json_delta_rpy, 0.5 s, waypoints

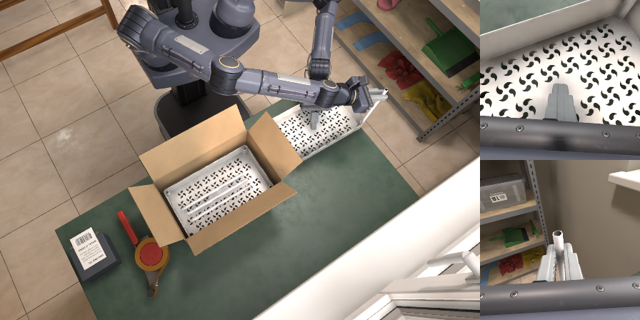R 623 383 1032, 33 89 -31, 94 -35 0, 10. L 534 227 807, 54 -30 -78, -49 -87 0, 0. Base. Camera 894 -369 2074, -29 21 -94, 53 85 3

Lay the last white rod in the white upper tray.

{"right": {"position": {"x": 1.1, "y": -0.9, "z": 16.0}, "rotation": {"roll": -0.1, "pitch": 0.3, "yaw": 0.0}, "grip": 0.00}, "left": {"position": {"x": -0.8, "y": -0.4, "z": -15.2}, "rotation": {"roll": 0.5, "pitch": 1.5, "yaw": 0.2}}, "base": {"forward": 0.0, "left": 0.7, "turn_left": 0.0}}
